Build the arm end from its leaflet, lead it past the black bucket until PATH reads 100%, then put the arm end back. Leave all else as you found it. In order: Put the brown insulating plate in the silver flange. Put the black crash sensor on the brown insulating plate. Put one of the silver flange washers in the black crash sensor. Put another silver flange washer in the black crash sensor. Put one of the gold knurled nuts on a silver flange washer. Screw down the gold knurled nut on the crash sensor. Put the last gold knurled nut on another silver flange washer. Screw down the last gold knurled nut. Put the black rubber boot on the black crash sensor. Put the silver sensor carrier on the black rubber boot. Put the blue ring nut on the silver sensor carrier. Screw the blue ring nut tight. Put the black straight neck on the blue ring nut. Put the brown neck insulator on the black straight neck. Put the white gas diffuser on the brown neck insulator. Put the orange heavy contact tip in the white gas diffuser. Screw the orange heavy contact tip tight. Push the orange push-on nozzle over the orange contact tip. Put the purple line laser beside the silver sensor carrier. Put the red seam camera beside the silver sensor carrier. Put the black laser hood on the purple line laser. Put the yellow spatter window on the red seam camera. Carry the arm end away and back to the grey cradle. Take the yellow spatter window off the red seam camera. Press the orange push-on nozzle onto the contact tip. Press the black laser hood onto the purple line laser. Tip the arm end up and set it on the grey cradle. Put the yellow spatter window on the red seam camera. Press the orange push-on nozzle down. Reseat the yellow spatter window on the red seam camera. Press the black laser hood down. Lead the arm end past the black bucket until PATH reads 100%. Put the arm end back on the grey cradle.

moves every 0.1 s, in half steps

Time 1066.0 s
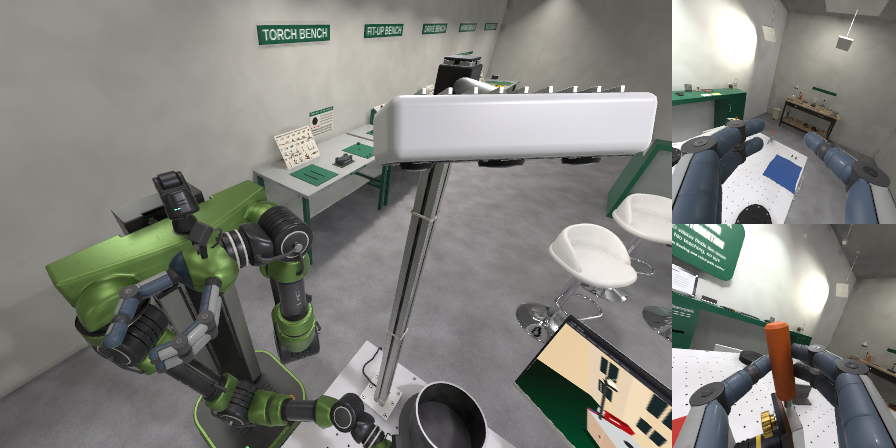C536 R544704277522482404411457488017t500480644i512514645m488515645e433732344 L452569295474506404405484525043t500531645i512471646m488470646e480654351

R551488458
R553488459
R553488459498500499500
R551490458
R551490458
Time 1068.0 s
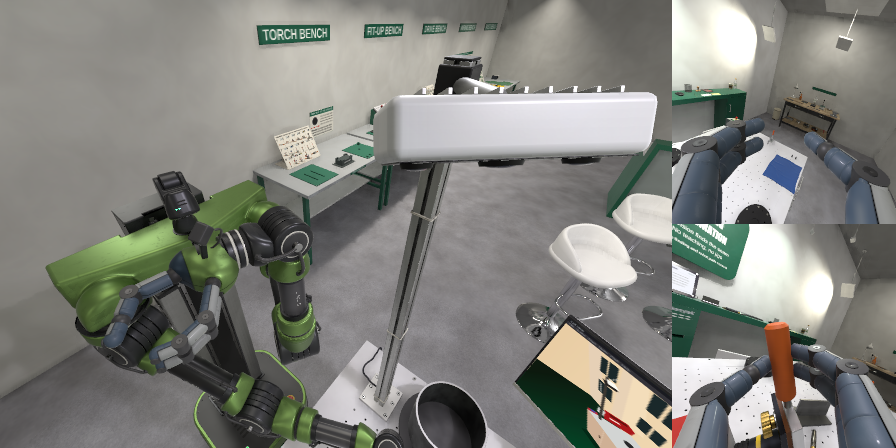C536 R567704258522482404411457488017t500480644i512514645m488515645e455706332 L452569295473506404405484525043t500531645i512471646m488470646e480654351

hold
hold
hold
hold
hold
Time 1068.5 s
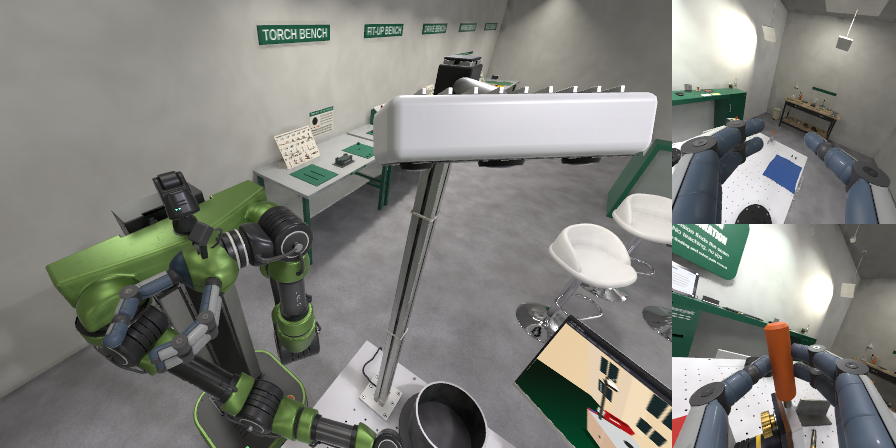C536 R567704258522482404411457488017t500480644i512514645m488515645e455706332 L452569295473506404405484525043t500531645i512471646m488470646e480654351

L494496505
R493480503e505482496 L494488505e506494502
R493468503e505472496 L494478505e506482502
R493454503e505456496 L494464505e506468502
R495438504e505442496 L494450505e506456502
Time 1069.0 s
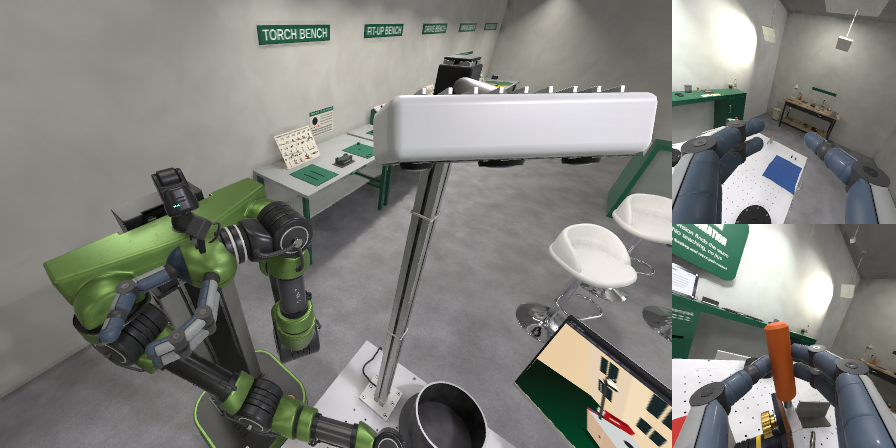C536 R567701258522482404411457488017t500480644i512514645m488515645e455704332 L452566295473506404405484525043t500531645i512471646m488470646e480652351

R495426504e505434496 L494436505e506442502
R496414502e507428497 L495424507e506430502
R496412502e505428496 L495422507e506428502
R494418501e505430496 L497428505e506432502
R493428503e505430496 L495436504e506442502
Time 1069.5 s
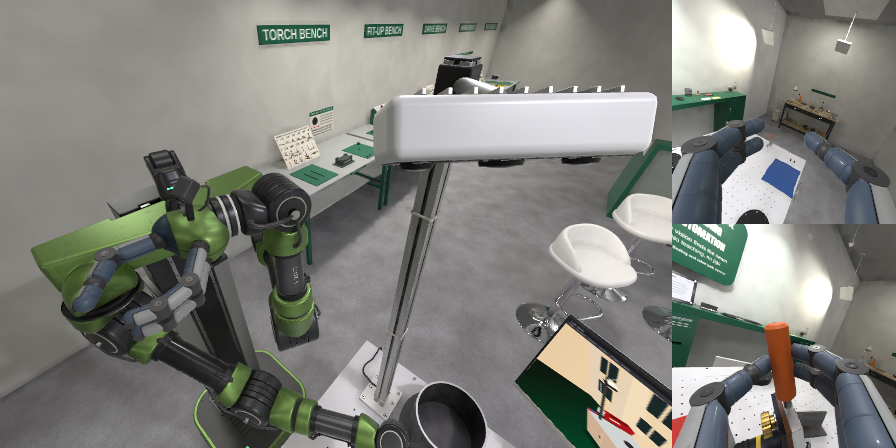C536 R567688258522482404411457488017t500480644i512514645m488515645e455693332 L452553295473506404405484525043t500531645i512471646m488470646e480639351

R493428503e505430496 L495436504e506442502
R495428504e505428496 L495436504e506442502
R495424504e505428496 L494434505e506440502
R495424504e507428497 L494436505e506440502
R495426504e505428496 L495436507e506442502
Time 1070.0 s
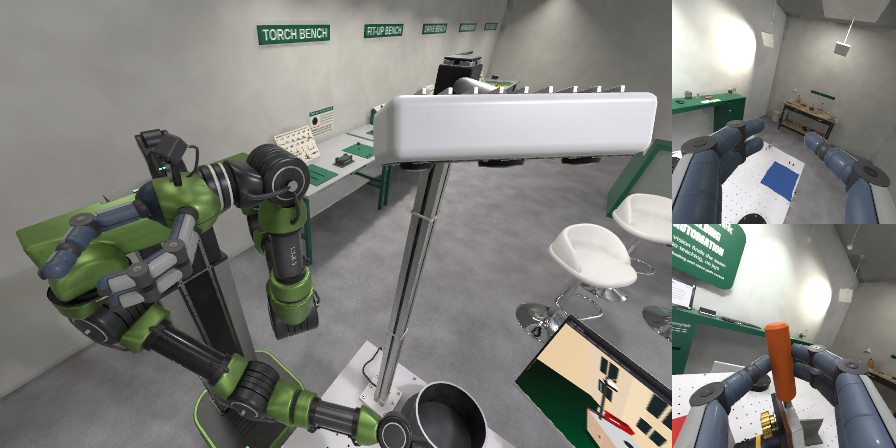C536 R567676258522482404411457488017t500480644i512514645m488515645e455681332 L452541295473506404405484525043t500531645i512471646m488470646e480627351

R495428504e505428496 L495438507e506442502
R493426503e505428496 L495436507e506440502
R493426503e505426496 L494436505e506440502
R493424503e505426496 L494434505e506438502
R493424503e505424496 L494434505e506438502
